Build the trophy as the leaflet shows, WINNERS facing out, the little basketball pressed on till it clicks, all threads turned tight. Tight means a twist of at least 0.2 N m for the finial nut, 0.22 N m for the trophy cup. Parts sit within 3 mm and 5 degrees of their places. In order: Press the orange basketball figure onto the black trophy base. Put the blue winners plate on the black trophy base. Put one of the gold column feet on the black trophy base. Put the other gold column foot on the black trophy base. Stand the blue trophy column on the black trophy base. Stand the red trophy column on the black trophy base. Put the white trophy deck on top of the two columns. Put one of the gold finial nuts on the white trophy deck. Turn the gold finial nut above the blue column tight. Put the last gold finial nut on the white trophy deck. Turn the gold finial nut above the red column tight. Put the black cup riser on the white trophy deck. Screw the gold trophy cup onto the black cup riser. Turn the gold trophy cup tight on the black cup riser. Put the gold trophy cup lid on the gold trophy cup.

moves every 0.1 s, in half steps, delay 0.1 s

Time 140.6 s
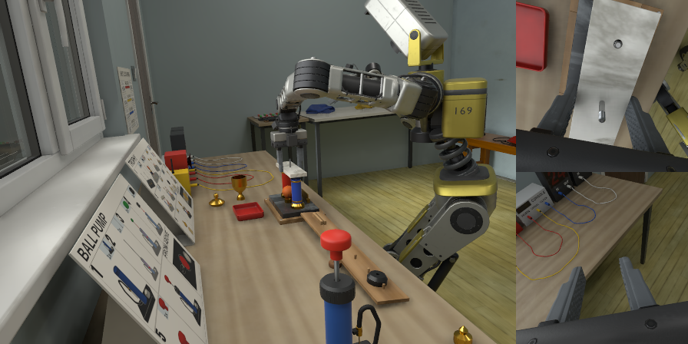C515 R577538680428553545553500585040e664561671 L520581558499600499598501521053e531507490

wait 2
L500498500502502499500
L500492500502504499500
L498492501503504501500
Le503490501
L500500500
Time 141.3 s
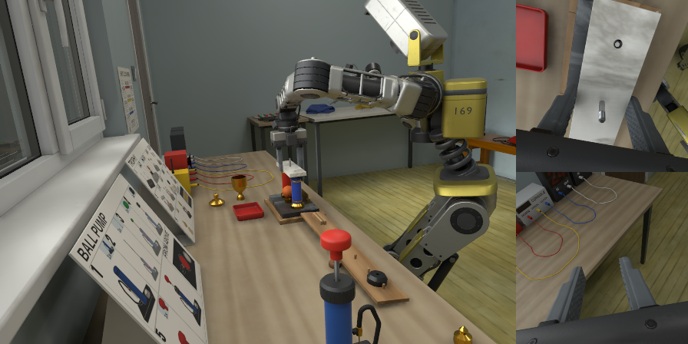C515 R577539680428553545553500585040e664562671 L519580558500600500598500519053e531507490

L500504500
L500506500
L500506500
L500508500
hold
hold
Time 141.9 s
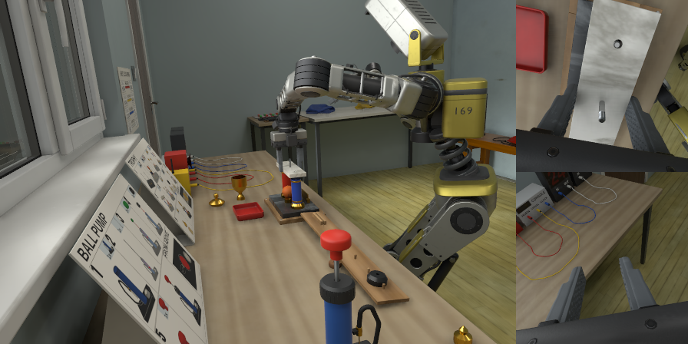C515 R577538680428553545553500585040e664561671 L519581558499600500598501519053e532506490

L502500499500496500500
L503494501500492500500
L503492501
hold
L504498501
L503504501
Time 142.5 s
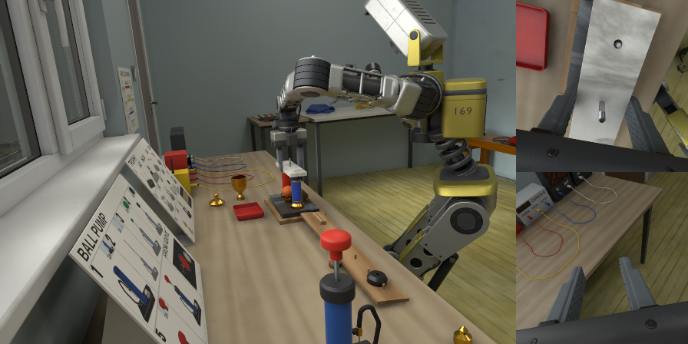C515 R577538680428553545553500585040e664562671 L519580558499600500598501521053e532506490

L504508501
L504508501
hold
hold
L500500500501504497500
L500494500501508497500
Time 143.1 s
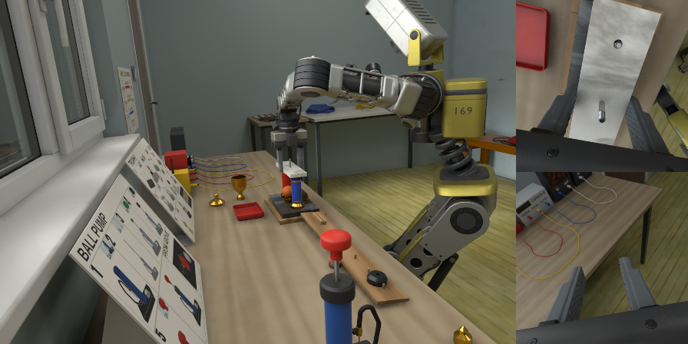C515 R577538680428553545553500585040e664562671 L519581558498600500598502521053e532506490

L497492499
hold
L498498501
L498504501
L498508501
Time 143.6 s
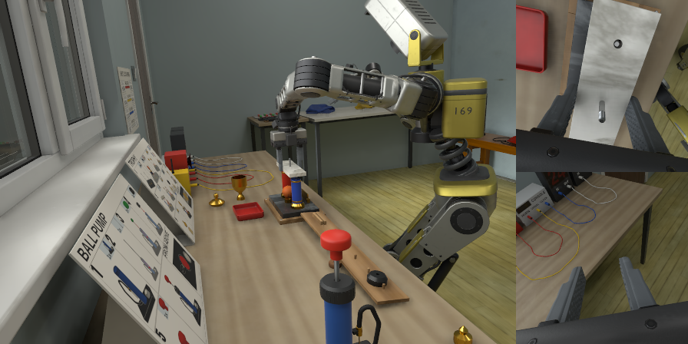C515 R577538680428553545553500585040e664562671 L519580558500600500598500519053e532506490

L497508499
hold
hold
L500492500
L500480500
L498470501
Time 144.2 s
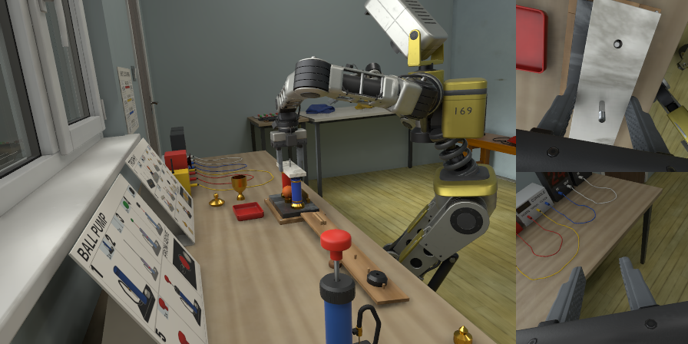C515 R577539680428553545553500585040e664562671 L519581558500600500598500519053e532506490

L494470500
L478480499498500501500
L465488497
L457492498500498500500
L457492498
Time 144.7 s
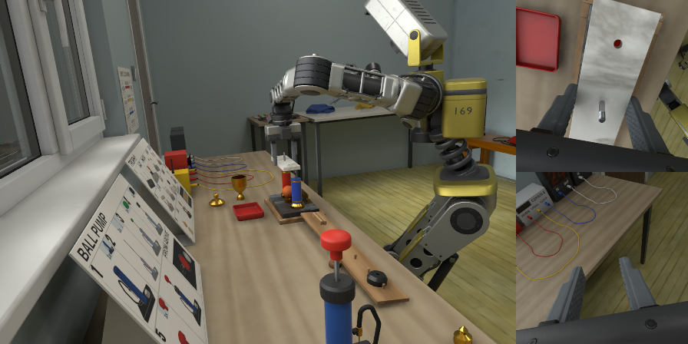C515 R577538680428553545553500585040e664562671 L514575558500600499598501519053e532505490

L463494498500498500500
L472496499500498500500
L483496500
L491496499
L496498499
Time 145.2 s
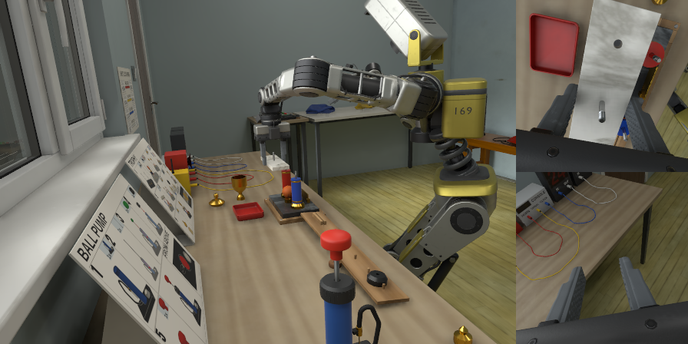C515 R577538680428553545553500585040e664562671 L506574558500600500598500520053e531506491

hold
hold
hold
L526500502
L550502504e506488492
L561502504e507486489
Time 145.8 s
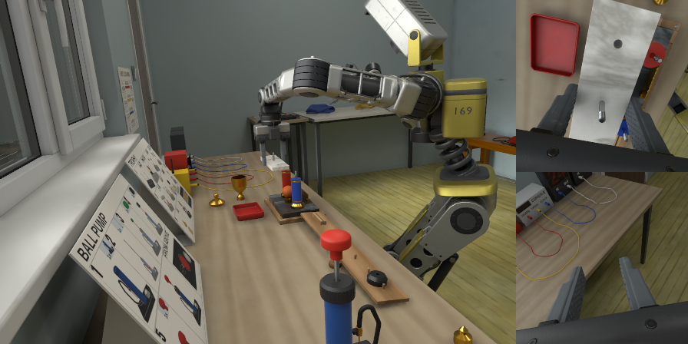C515 R577539680428553545553500585040e664562671 L508574558500600500598500520053e531506491

L558504503e504494492
L539508501e501502496
L517512500e499502498
L504514501e498504501
L502512499e498506501
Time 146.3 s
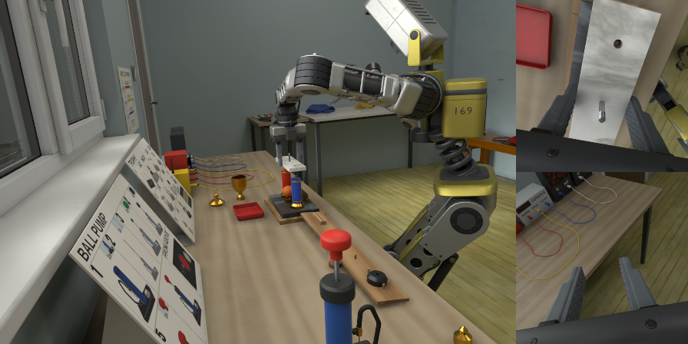C515 R577538680428553545553500585040e664561671 L519576558500600500598500520053e532504490

Le500502500
L500500500
hold
hold
L500504500
L500512500
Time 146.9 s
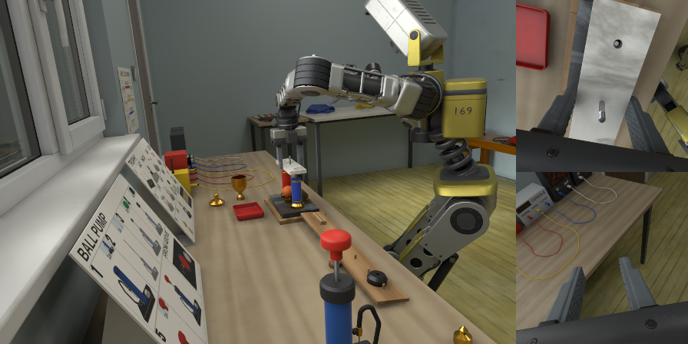C515 R577538680428553545553500585040e664562671 L520578558500600500598500520053e532505490

L500516500
L500514500
hold
hold
hold
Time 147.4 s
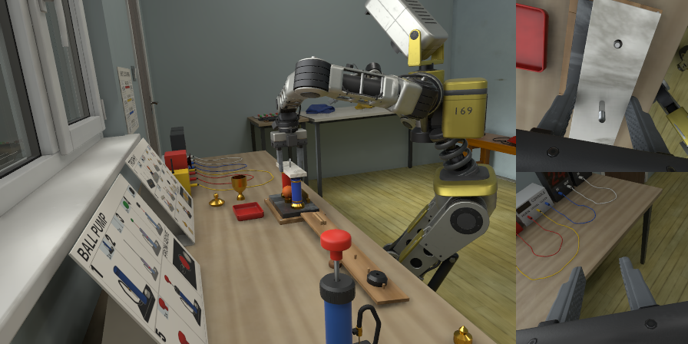C515 R577538680428553545553500585040e664562671 L520581558499600500598501520053e531506490

L500500500502498499500
L502494499
L502492499500498500500
hold
L501500502
L501504502
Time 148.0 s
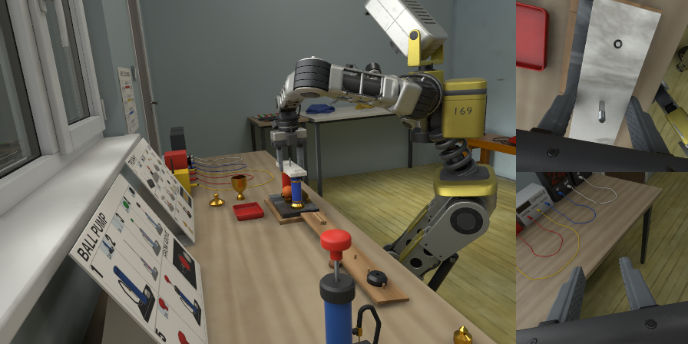C515 R577538680428553545553500585040e664562671 L520580558500600500598500521053e532506490

L502506499
L502506499
hold
hold
L500500500501502497500
L499494498501504497500
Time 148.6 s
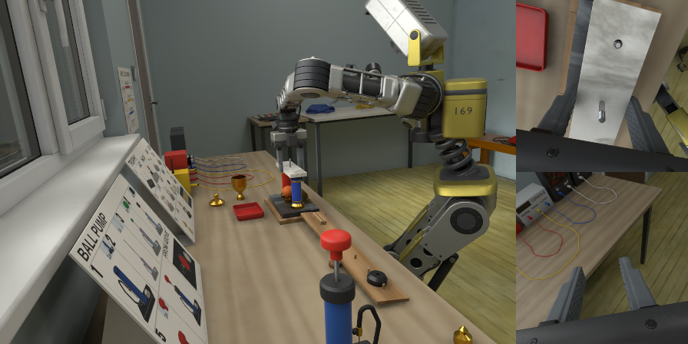C515 R577538680428553545553500585040e664562671 L520581558500600500598501521053e531506490

L497492499
hold
L500500500
L500504500
L500508500
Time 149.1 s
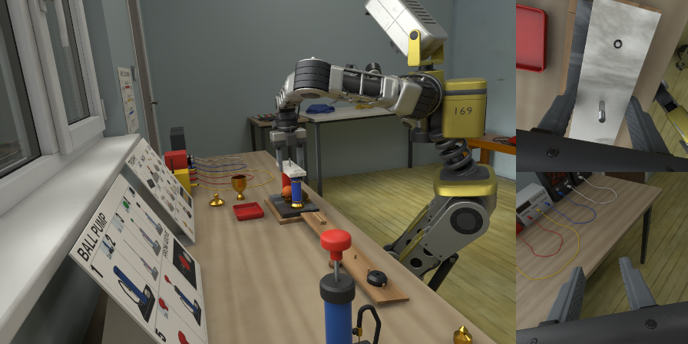C515 R577538680428553545553500585040e664562671 L519581558501600500598499519053e532506490

L500506500
L500506500
hold
L500506500503500501500
hold
L500504500
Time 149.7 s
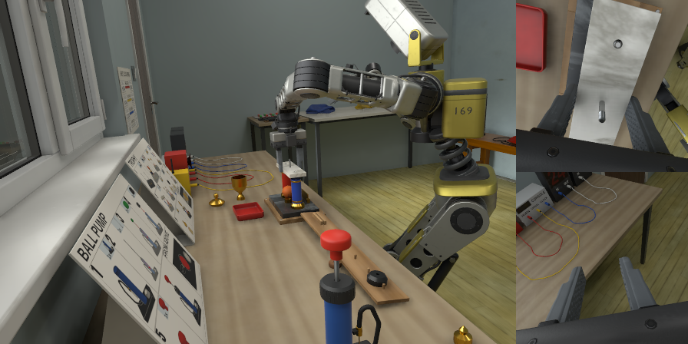C515 R577538680428553545553500585040e664562671 L519581558501600499598500519053e531507490

L503498501503496501500
L503492501503494501500
L503490501
hold
L503500501
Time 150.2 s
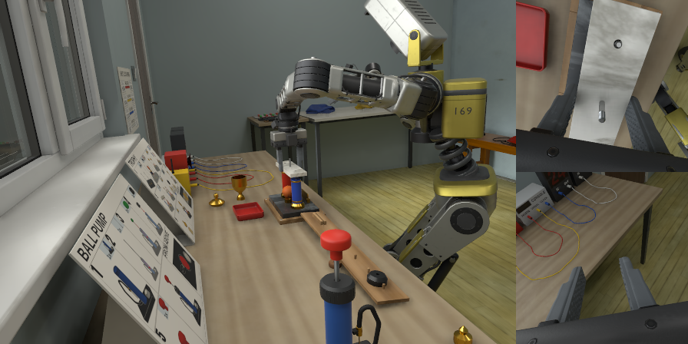C515 R577538680428553545553500585040e664562671 L519580558500600500598500521053e532506490

L503504501
L503506501
L503506501
L503506501
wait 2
L500500500501502497500
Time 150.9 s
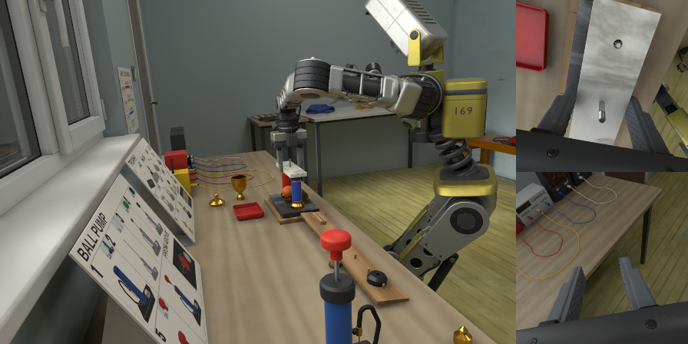C515 R577538680428553545553500585040e664562671 L520581558499600500598501521053e531506490

L497494499501506497500
L497492499500506500500
hold
L498498501
L498504501
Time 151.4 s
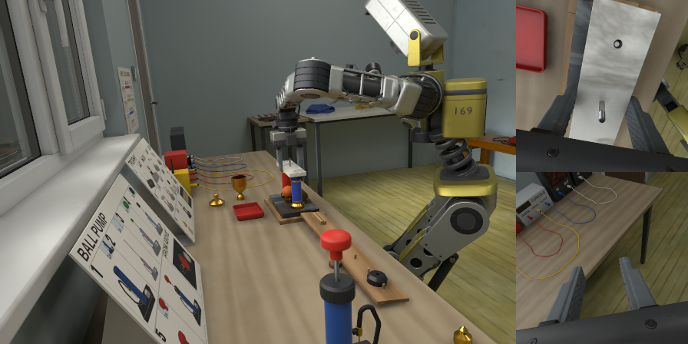C515 R577538680428553545553500585040e664562671 L519580558500600500598500519053e531507490

L498508501
L497508499
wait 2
L500502500500500500500
L500498500500498500500e502492499
L500496500500496500500
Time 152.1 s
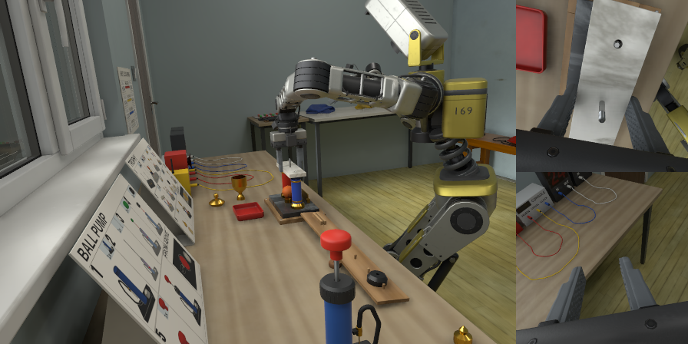C515 R577538680428553545553500585040e664562671 L519581558500600500598500519053e531507490

hold
L502496499
hold
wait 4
L500500500
L500502500
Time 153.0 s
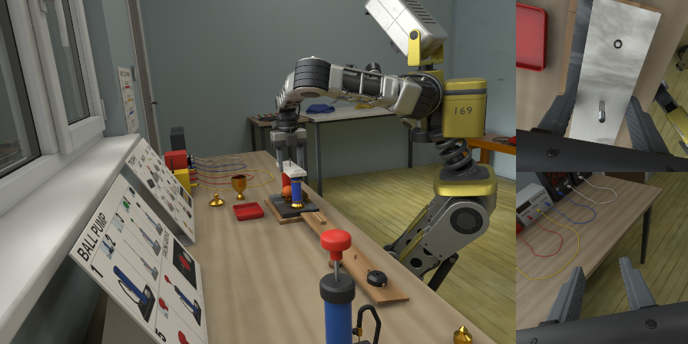C515 R577538680428553545553500585040e664562671 L520580558500600500598500520053e532506490

L500504500
L500504500
hold
hold
hold
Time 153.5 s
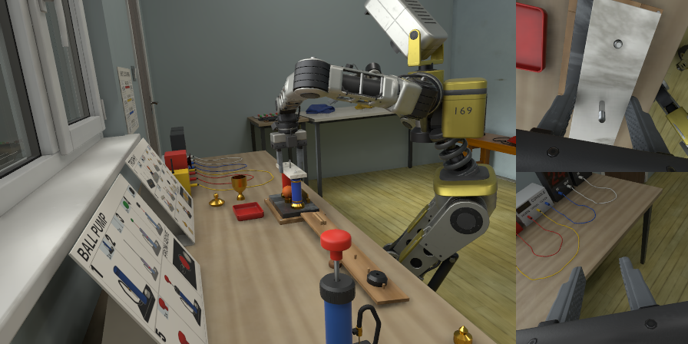C515 R577538680428553545553500585040e664562671 L520582558500600500598500520053e531506490

L500502500
L500506500
L500510500
L500510500500500500510
L500506500500500500509
hold
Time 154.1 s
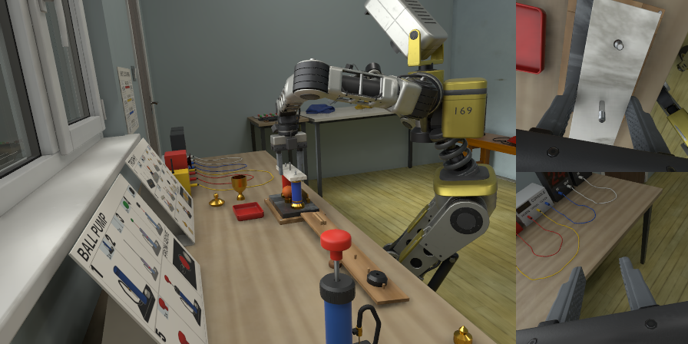C515 R577538680428553545553500585040e664562671 L519583558500600500598500520054e531507490

hold
hold
hold
L500472500
L498446494
L490432472
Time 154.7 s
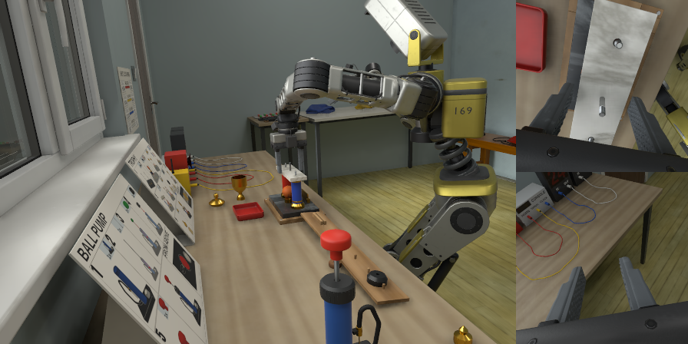C515 R577539680428553545553500585040e664562671 L519580558500600500598500520062e531507490

L478434444
L468450420
L465472406e533506425
L465504406e531516432
L469528418e525526445
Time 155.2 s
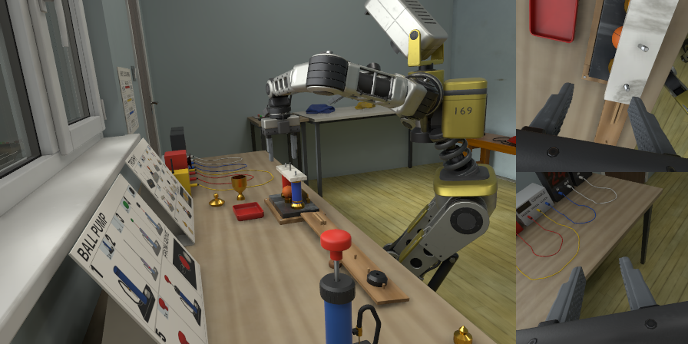C515 R577538680428553545552500585040e664562671 L512567540500600500598500520062e538504475

L477532440e517524462
L485524463e511514477
L494514483
L497506492
hold
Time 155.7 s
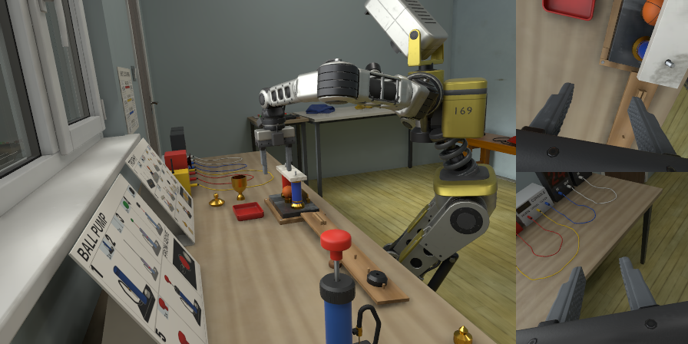C515 R577538680428553545553500585040e664562671 L508574528500600500598500520062e542509465

hold
hold
B500500503
L500500500 B500500511
B500500524
R499500498 B500500538
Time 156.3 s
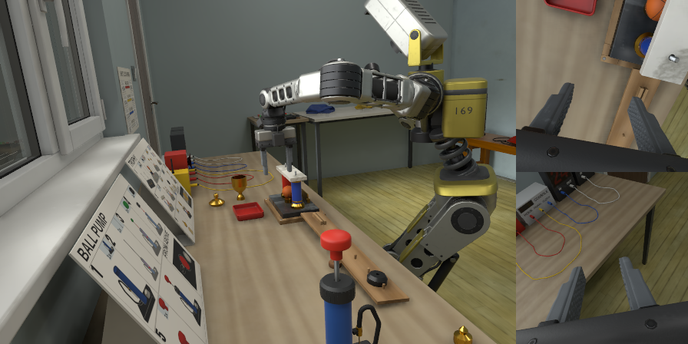C515 R575538679427553544551500586040e662562671 L508574526500600500598500521062e543509464

R497500499 L499500498 B500500549
L501500497 B500500559
B500500566
R499500498 B500500572
B500500575
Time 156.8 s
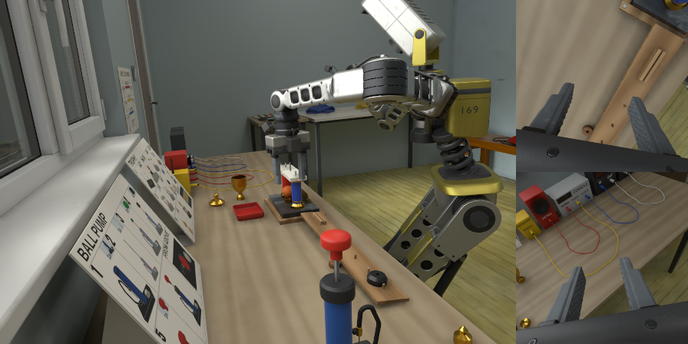C515 R549538663420553527532500595040e639561674 L517574498500600500591500542062e562509447

L499500498 B500500576
B500500575
B500500571
B500500565
L501500502 B500500557
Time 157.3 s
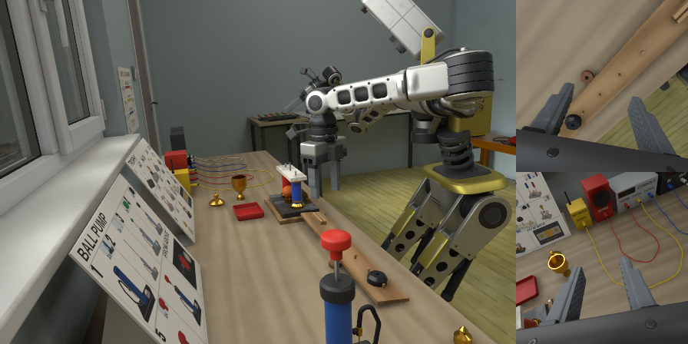C515 R523538637415553506507500600040e605561669 L534574469500600500577500564062e594510430

B500500547
L499500503 B500500535
R501500502 B500500522
B500500510
R501500504 L498500501
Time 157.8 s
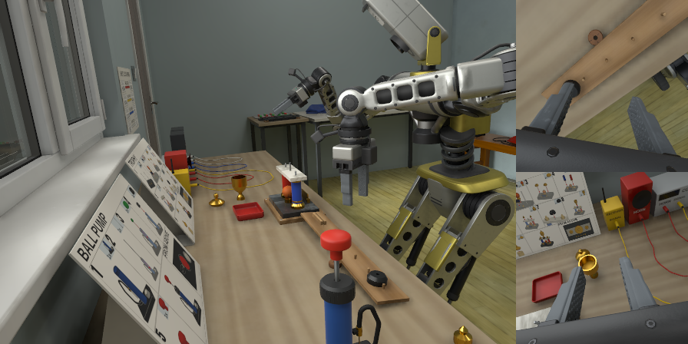C515 R511538617416553492490500600040e586561663 L549574454500600500566500575062e614509425

hold
hold
hold
L507508483500488500500
L515516465500474500497
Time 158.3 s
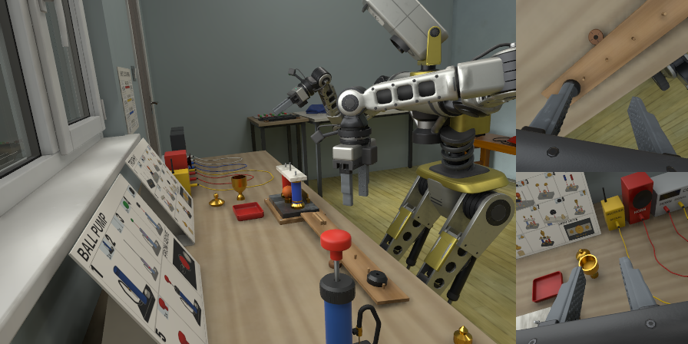C515 R511538617416553492490500600040e586562663 L548574454500600500565500576062e614509425

L520520453500466500500
L521520450500464500500
L521520450500464500500
L523522450500464500500
L521522450500464500500
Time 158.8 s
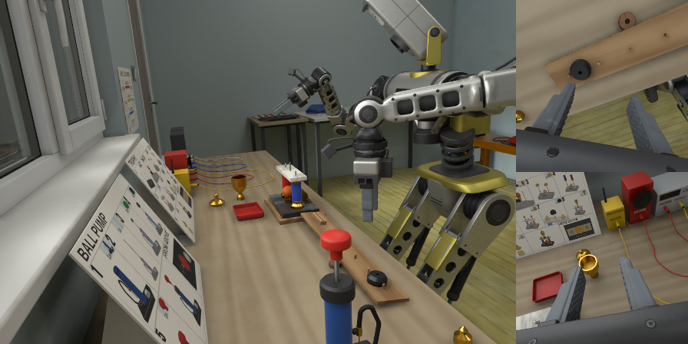C515 R511538617416553492490500600040e586562663 L554579441500600500538500593059e622514422

L520522448498464501500
L520520448498464501500
L521520450500464500500
L521520450500464500500
L523522450500464500497
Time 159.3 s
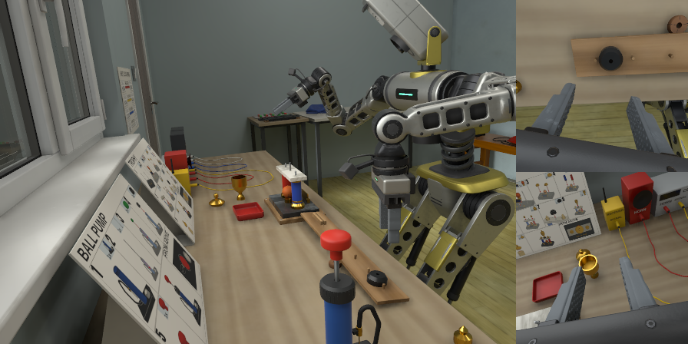C515 R511538617416553492490500600040e586562663 L559584429500600500508500600059e630519421

L523522450500464500500
L521520450500464500500
L519520451500464500500
L521520450498464501500
L523520450497464499500
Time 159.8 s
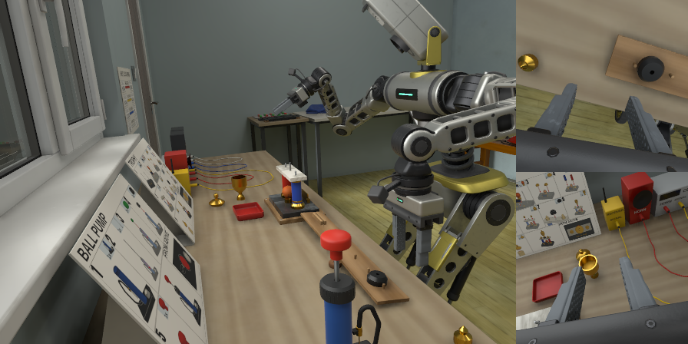C515 R511538617416553492490500600040e586562663 L564590415500600501474499597056e635522420

L521520450500464500500
L519522451500464500500
L521522450500464500497
L521520450500464500500
L521520450500464500500
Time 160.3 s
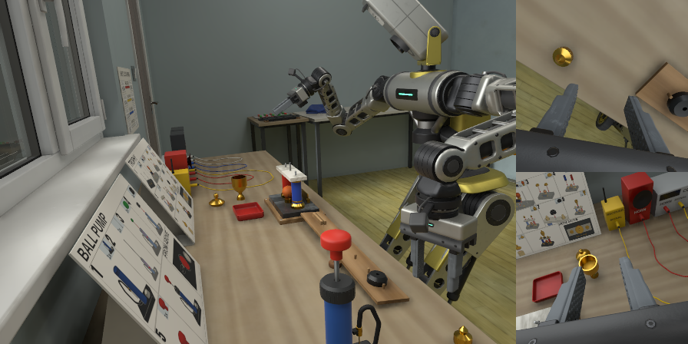C515 R511538617416553492490500600040e586562663 L570596400500600500440500580053e637524420

L521520450500464500500
L521520450498464501500
L517518458498470501500
L512514468500478500500
L507508483499486498500
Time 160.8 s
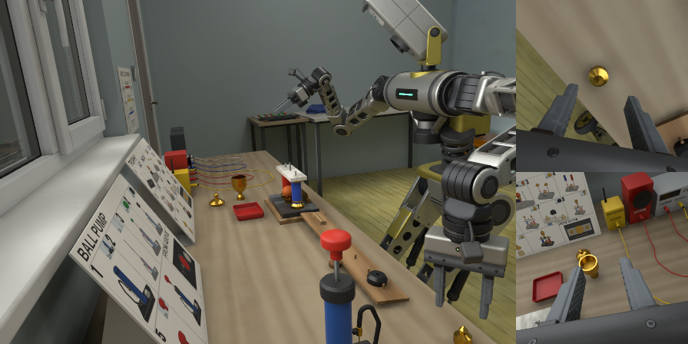C515 R511538617416553492490500600040e586562663 L575601388499600500420499560053e636525420

L502502493
hold
hold
hold
L500520500500500500493
L498542501500500500490
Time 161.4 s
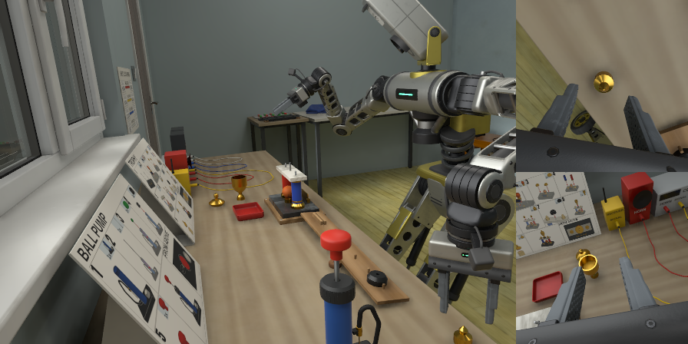C515 R511538617416553492490500600040e586561663 L576602386500600500416500554053e635525420

L499550503
L497544503501500502500
L498536501
L500528500
L500514500
